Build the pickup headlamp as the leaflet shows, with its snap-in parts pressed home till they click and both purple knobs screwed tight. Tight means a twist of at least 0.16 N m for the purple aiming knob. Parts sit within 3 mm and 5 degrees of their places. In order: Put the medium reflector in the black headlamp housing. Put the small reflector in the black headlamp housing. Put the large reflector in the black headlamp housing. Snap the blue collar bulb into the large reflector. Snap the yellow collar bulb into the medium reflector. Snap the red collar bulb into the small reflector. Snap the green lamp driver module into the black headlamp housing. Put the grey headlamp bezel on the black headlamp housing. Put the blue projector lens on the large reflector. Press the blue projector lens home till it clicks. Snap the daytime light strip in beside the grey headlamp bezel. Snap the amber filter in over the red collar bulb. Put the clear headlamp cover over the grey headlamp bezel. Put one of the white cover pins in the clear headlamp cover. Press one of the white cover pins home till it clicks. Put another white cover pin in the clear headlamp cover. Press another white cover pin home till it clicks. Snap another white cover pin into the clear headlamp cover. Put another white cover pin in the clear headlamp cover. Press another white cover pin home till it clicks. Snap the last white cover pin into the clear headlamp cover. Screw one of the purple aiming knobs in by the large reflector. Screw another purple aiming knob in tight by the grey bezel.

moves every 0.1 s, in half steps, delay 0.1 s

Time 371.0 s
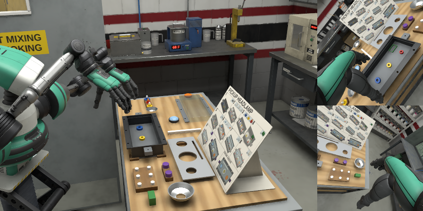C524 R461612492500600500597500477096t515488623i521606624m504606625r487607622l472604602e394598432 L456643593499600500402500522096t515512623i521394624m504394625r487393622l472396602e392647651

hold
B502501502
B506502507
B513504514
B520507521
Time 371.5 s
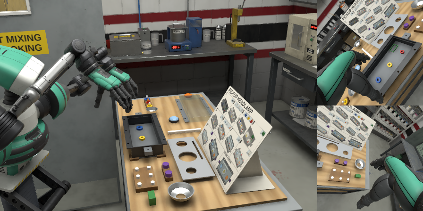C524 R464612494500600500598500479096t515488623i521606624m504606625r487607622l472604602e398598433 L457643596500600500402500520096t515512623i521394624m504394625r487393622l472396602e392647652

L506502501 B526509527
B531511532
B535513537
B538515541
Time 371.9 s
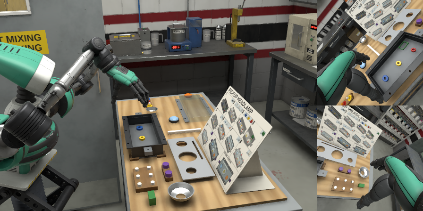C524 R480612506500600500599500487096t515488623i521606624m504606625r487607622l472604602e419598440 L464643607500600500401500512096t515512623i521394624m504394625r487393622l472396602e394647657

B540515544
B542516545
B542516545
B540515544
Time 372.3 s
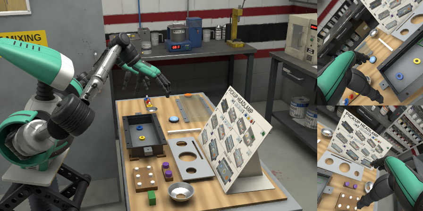C524 R499612527500600500600500500096t515488623i521606624m504606625r487607622l472604602e447598453 L471643624500600500400500499096t515512623i521394624m504394625r487393622l472396602e395647665

B538514541
B535513537
B530511532
B524509527
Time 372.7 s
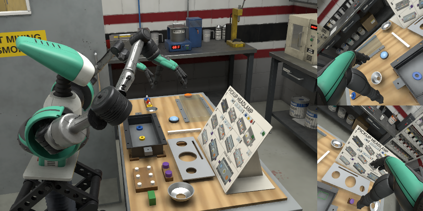C524 R514612546500600500599500510096t515488623i521606624m504606625r487607622l472604602e470598467 L476643640499600499401499489096t515512623i521394624m504394625r487393622l472396602e395647672

B519507520
B512504513
B505501505
hold
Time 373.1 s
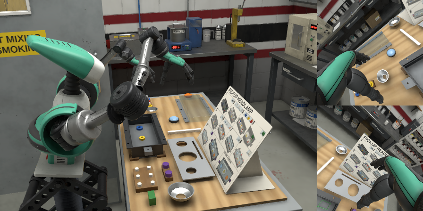C524 R519612554500600499599501514096t515488623i521606624m504606625r487607622l472604602e478598473 L477643646499600499401499485096t515512623i521394624m504394625r487393622l472396602e395647675

hold
hold
hold
hold
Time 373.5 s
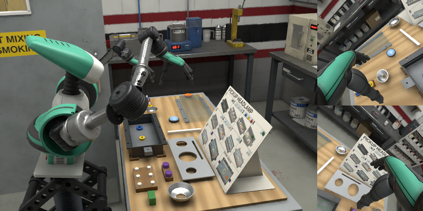C524 R519612553500600500599500514096t515488623i521606624m504606625r487607622l472604602e478598473 L477643645500600500401500485096t515512623i521394624m504394625r487393622l472396602e395647675

hold
hold
E498501
E482507
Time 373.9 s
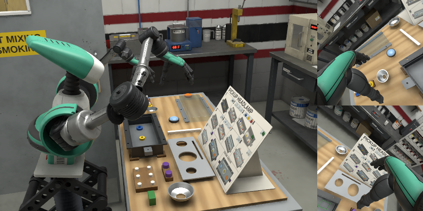C524 R519612553500600500599500514096t515488623i521606624m504606625r487607622l472604602e478598473 L477643645500600500401500485096t515512623i521394624m504394625r487393622l472396602e395647675

E455516
E430525
E423528
E439522
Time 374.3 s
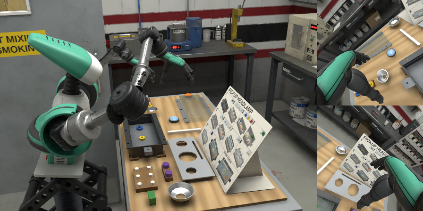C524 R519612553500600500599500514096t515488623i521606624m504606625r487607622l472604602e478598472 L477643645500600500401500485096t515512623i521394624m504394625r487393622l472396602e395647675

hold
hold
hold
hold
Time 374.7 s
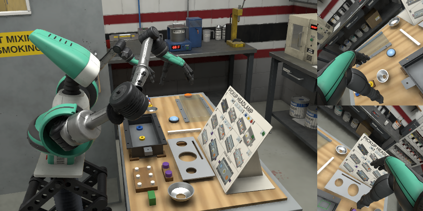C524 R519612553500600500599500514096t515488623i521606624m504606625r487607622l472604602e478598472 L477643645500600500401500485096t515512623i521394624m504394625r487393622l472396602e395647675

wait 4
L502500498
L509502495498502500500
L513506492498504500500e512502500
L518508491498506500500e514504500
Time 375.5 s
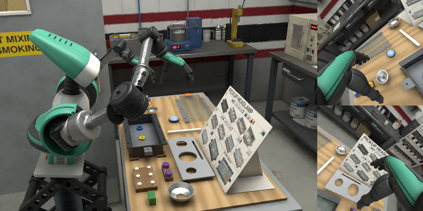C524 R519612553500600500599500514096t515488623i521606624m504606625r487607622l472604602e478598472 L478644644500600499401499486096t515512623i521394624m504394625r487393622l472396602e396646675

L522508487498508500500e518504501
L526510486498510500500e518500501
L531512483498510498500e518500501
L533512483498510498500e518498501
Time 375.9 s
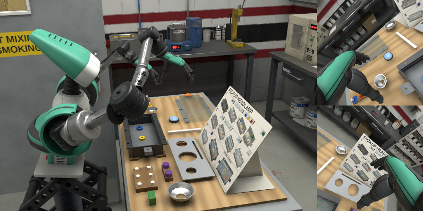C524 R519612553500600500599500514096t515488623i521606624m504606625r487607622l472604602e478598472 L483645642499600498400499492096t515512623i521394624m504394625r487393622l472396602e399646675

L533514481498510498500e518496501
L534516479498510500500e520494501
L536518479498510500500e524494500
L535516481498510498500e522496499
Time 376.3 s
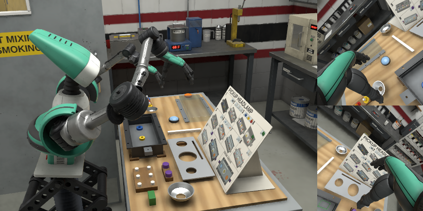C524 R519612553500600500599500514096t515488623i521606624m504606625r487607622l472604602e478598472 L490649637499600497400499500096t515512623i521394624m504394625r487393622l472396602e403644675

L533518483500510498500e520494499
L530518486502508498500e518490499
L530516488502506498500e514486500
L526516490500506498500e510484500
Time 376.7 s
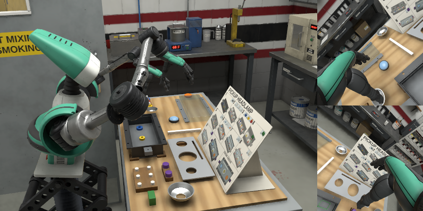C524 R519612553500600500599500514096t515488623i521606624m504606625r487607622l472604602e478598472 L497653634500600498400500506096t515512623i521394624m504394625r487393622l472396602e408643675

L523516493502506500500e504484503
L519514497502504500500e506486501
L516512498502502498500e504490501
L512510500502502498500e502492500
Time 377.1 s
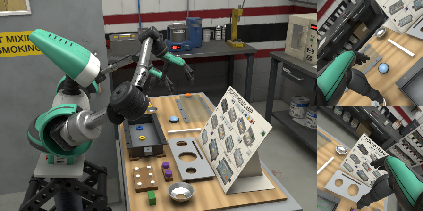C524 R519612553500600500599500514096t515488623i521606624m504606625r487607622l472604602e478599473 L501656633500600499400500510096t515512623i521394624m504394625r487393622l472396602e409641675

L508508499e500492500
L504504499e504496499
Le500498500
hold
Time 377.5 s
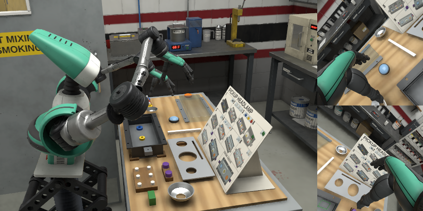C524 R519612553500600500599500514096t515488623i521606624m504606625r487607622l472604602e478598473 L503657633500600500401500510096t515512623i521394624m504394625r487393622l472396602e409640675

L500500500
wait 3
R498500502502500502500
R495504505507500505500
R492510513515498510500
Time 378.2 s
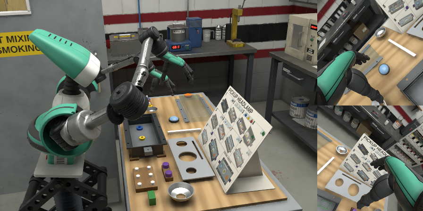C524 R518612553498600502599501514096t515488623i521606624m504606625r487607622l472604602e478599472 L503657633500600500401500510096t515512623i521394624m504394625r487393622l472396602e409640675

R485514518524498516500e502514484
R480516523531500523500e501516478
R471514528540502530500e502522474
R465508533549502538500e505530470
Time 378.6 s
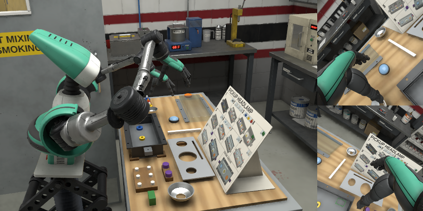C524 R514615559484596522598513516096t515488623i521606624m504606625r487607622l472604602e479602469 L503657633500600500401500510096t515512623i521394624m504394625r487393622l472396602e409640675

R458502536556504547500e503538464
R454488533560508556500e500538460
R451476531565514565500e497542455
R450456523569518575500e493548450
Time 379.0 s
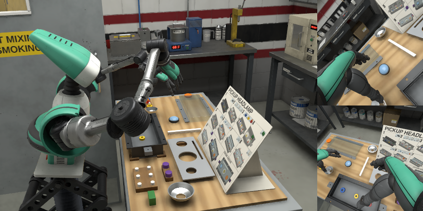C524 R504613568456568559589540521096t515488623i521606624m504606625r487607622l472604602e479610461 L503657633500600500401500510096t515512623i521394624m504394625r487393622l472396602e409640675

R457438514572520586500e491554450
R472420500574522596500e488554450
R491408482573524606500e482554449
R512400461571526616500e472554443
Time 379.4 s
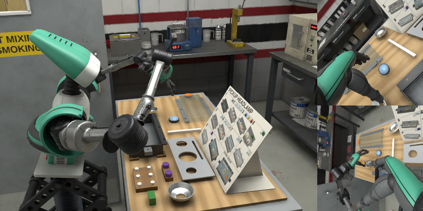C524 R497595570447496584556573539096t515488623i521606624m504606625r487607622l472604602e476620451 L503657633500600500401500510096t515512623i521394624m504394625r487393622l472396602e409640675

R535402441570526626500e466550444
R563412421569524632500
R588432404568524638500
R606460391567522642500
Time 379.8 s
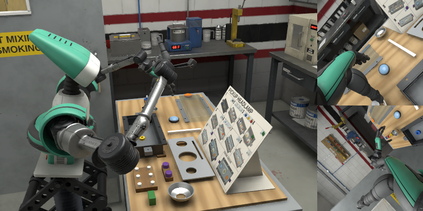C524 R511575555500429571496571571096t515488623i521606624m504606625r487607622l472604602e469629440 L503657633500600500401500510096t515512623i521394624m504394625r487393622l472396602e409640675

R613494382569520642500
R616530378569518642500
R610566379567518642500
R595596383566518640500
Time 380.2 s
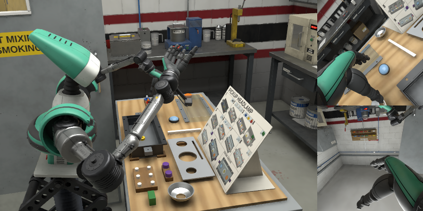C524 R536580529578445532466507594096t515488623i521606624m504606625r487607622l472604602e457636431 L503657633500600500401500510096t515512623i521394624m504394625r487393622l472396602e409640675

R572624390566522636500
R548644400563526631500
R524656409560530625500
R501658411556536620500
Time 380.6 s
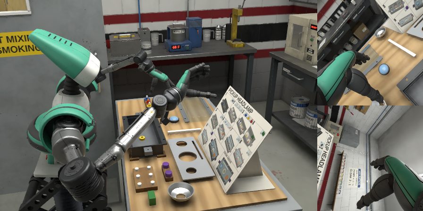C524 R548611507597523507506448585096t515488623i521606624m504606625r487607622l472604602e444635424 L503657633500600500401500510096t515512623i521394624m504394625r487393622l472396602e409640675

R483650410550542611500
R466636416541544599500
R453620426533546588500
R441602436526544581500e464480495 Le500500502
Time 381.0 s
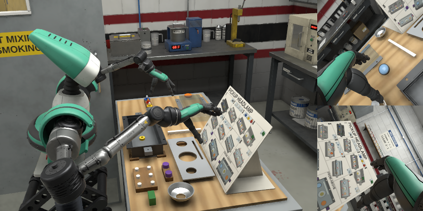C524 R540642489560580499567451556096t515488623i521606624m504606625r487607622l472604602e433633421 L503657633500600500401500510096t515512623i521394624m504394625r487393622l472396602e409640675

R437586446519540572500e472476498
R439568452515536561500
R446550459509532548500
R453536466506528539500
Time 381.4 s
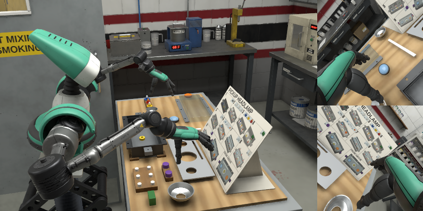C524 R526657479520598499594481530096t515488623i521606624m504606625r487607622l472604602e427629421 L503657633500600500401500510096t515512623i521394624m504394625r487393622l472396602e409640675

R460526474503522533500
R469518479502516525500
R480512487502512516500
R489506492
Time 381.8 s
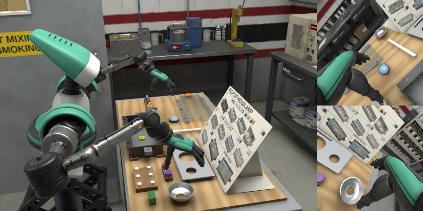C524 R518662475502600500599498517096t515488623i521606624m504606625r487607622l472604602e426627421 L503657633500600500401500510096t515512623i521394624m504394625r487393622l472396602e409640675

R496500499499502504500
hold
hold
hold
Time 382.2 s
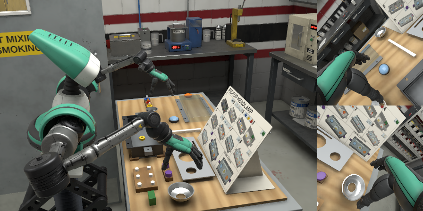C524 R518662475500600500599500516096t515488623i521606624m504606625r487607622l472604602e426628421 L503657633500600500401500510096t515512623i521394624m504394625r487393622l472396602e409640675

hold
Li501500500r500505501
Lm501500500r500528499l501515506
Li502500500m502500500r501560478l505546502
Lr502560452l507564478
Lr504536447l506549454
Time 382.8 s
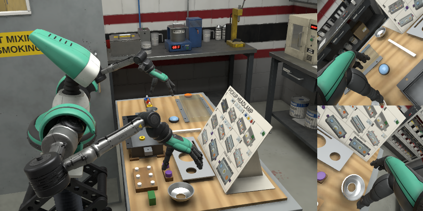C524 R518662475500600500599500516096t515488623i521606624m504606625r487607622l472604602e426628421 L503657633500600500401500510096t515512623i523395624m505394625r486439613l474427609e409640675

Ll503521458
Ll500500478
Ll500498493
Lr500500499
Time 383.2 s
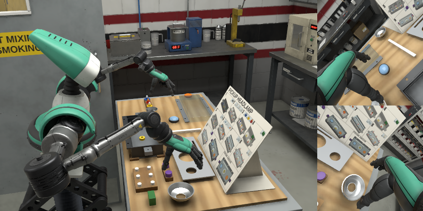C524 R518662475500600500599500516096t515488623i521606624m504606625r487607622l472604602e426628421 L503657633500600500401500510096t515512623i523394624m506394625r490460567l478461563e409640675

Ri501500500r500495501 Ll501500498
Rm501500500r500472499l501485506
Ri502500500m502500500r501440477l505454502
Ri502500500r502440452l507436478 Ll500500499
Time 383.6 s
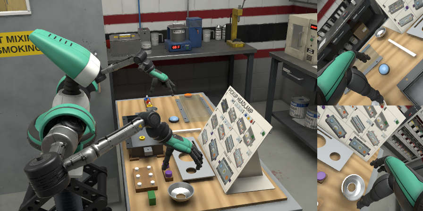C524 R518662475500600500599500516096t515488623i522606624m505606625r486576620l473587609e426628421 L503657633500600500401500510096t515512623i523394624m506394625r490460566l479461560e409640675

Rr504464447l506451454
Rr503491466l504479458
Rr500500487l501499479
Rl500501493
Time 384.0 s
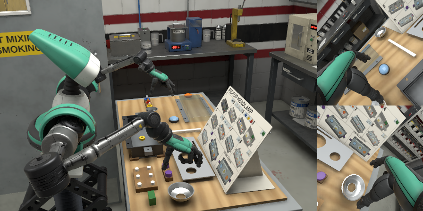C524 R518662475500600500599500516096t515488623i524605624m506606625r491540567l479538563e426628421 L503657633500600500401500510096t515512623i523394624m506394625r490460566l478461560e409640675

Rl500501497 L509502495t500496501i501504501m500504500
Rl500501497 L533506485t500491502i500507502r500500499
L561510473500496500500t500499500i500503501m500501500r500499500
L583514462500492500500t500499500m500501500r500499500
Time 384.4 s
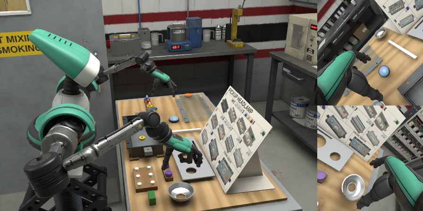C524 R518662475500600500599500516096t515488623i524605624m506606625r490540566l478539560e426628421 L508658630500600500400500510093t515506624i523400626m506397625r490460566l478461559e417643674

L595516458500490500500t500502500r500500501
L598518456500488500500
L598518456502488500500e595510450
L596518456502486498500
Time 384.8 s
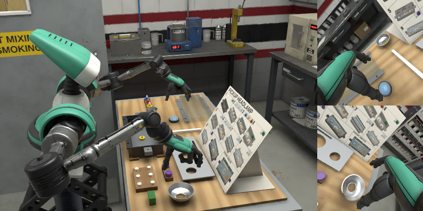C524 R518662475500600500599500516096t515488623i524605624m506606625r490540566l478539560e426628421 L528662621499600500400499502095t515508624i523398626m506398625r490460567l478461559e438648665

L598518456500486498500r500500499
L598520456500486498500
L598520456500488498500
L598522456501488496500
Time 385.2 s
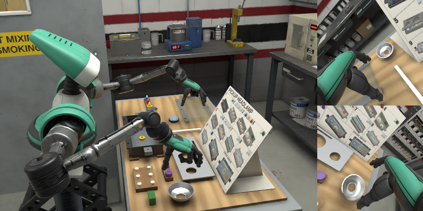C524 R518662475500600500599500516096t515488623i524605624m506606625r490540566l478539560e426628421 L547666612498600500400498493095t515508624i523398626m506398625r490460566l478461559e455648651

L596524456501488496500
L594530458500488498500
L585534462500490498500
L565540474
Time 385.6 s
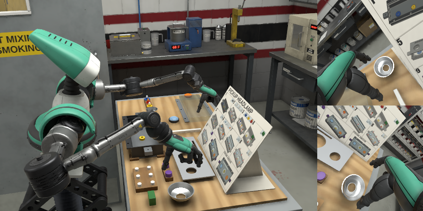C524 R518662475500600500599500516096t515488623i524605624m506606625r490540566l478539560e426628421 L566672603498600499401498486095t515508624i523398626m506398625r490460566l478461559e467646634

L543536484501496496500
L521522495
L506506499
hold
